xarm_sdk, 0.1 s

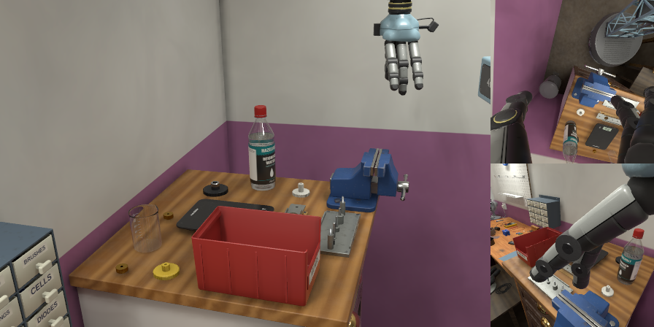R 237 -524 308, 0 0 -100, 2 100 0, 148, tips 0 -87 176, 30 124 157, 0 84 179, -30 124 157. Camera 588 925 643, 5 -93 -36, -100 -3 -5
arm.set_servo_cartesian([237.4, -523.6, 308.0, 180.0, 0.0, 178.9])
arm.set_gripper_position(827)
arm.move_thumb(0.0, -87.1, 176.4)
arm.move_index(30.3, 124.5, 156.9)
arm.move_middle(0.0, 84.4, 178.6)
arm.move_ring(-30.3, 124.5, 156.9)

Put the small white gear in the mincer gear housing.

arm.set_servo_cartesian([250.6, -520.5, 300.2, 179.9, 0.0, 175.7])
arm.set_gripper_position(729)
arm.move_thumb(0.0, -77.6, 175.4)
arm.move_index(30.3, 124.2, 157.3)
arm.move_middle(0.0, 74.4, 177.6)
arm.move_ring(-30.3, 124.2, 157.3)
